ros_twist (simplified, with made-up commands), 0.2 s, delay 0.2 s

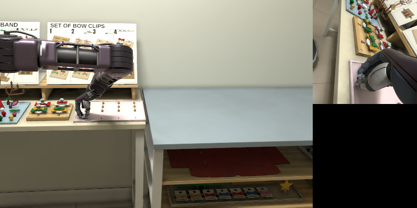R 426 -172 22, 0 -1 -100, 19 98 -1, 13, tips 12 26 105, 21 50 106, 5 52 106, -8 34 55, -18 33 50. Base. Camera -618 -817 578, 88 28 -38, 31 -95 3

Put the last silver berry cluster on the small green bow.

twist: {linear: {x: 0.000, y: 0.002, z: 0.028}, angular: {x: 0.00, y: 0.00, z: 0.00}}
gripper: {position: 0.000}
thumb: {thumb_x: 0.000, thumb_y: 0.000, thumb_z: 0.000}
index: {index_x: -0.004, index_y: -0.009, index_z: 0.003}
middle: {middle_x: 0.000, middle_y: -0.007, middle_z: -0.003}
ring: {ring_x: 0.000, ring_y: 0.000, ring_z: 0.000}
little: {little_x: -0.001, little_y: 0.005, little_z: -0.005}
cmd_vel: {linear: {x: 0.000, y: 0.000}, angular: {z: 0.00}}
